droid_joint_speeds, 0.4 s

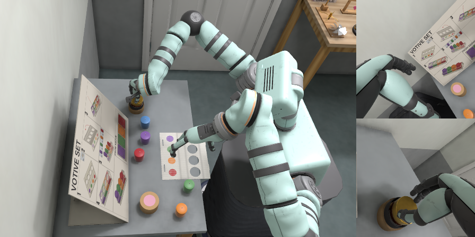R joints 120 72 -104 110 118 -119 174, 546 -300 879, -1 -1 -100, 29 -96 1, 33, tips 20 18 105, 20 67 107, 5 61 107. L joints 149 71 -73 107 149 -126 115, 435 131 1193, 0 0 -100, -100 0 0, 81, tips 13 10 103, 18 -89 104, 3 -90 105. Torso joints 124. Camera 611 512 1881, -18 -56 -81, -98 14 12

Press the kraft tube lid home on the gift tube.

[0.16, -0.22, 0.08, 0.11, 0.11, -0.02, -0.03, 0.05, -0.011, -0.042, 0.000, 0.002, 0.018, 0.000, 0.000, 0.044, -0.006, 0.00, 0.01, 0.00, 0.01, 0.00, 0.01, 0.00, 0.00, 0.000, 0.000, 0.000, 0.000, 0.000, 0.000, 0.000, 0.000, 0.000, 0.002]
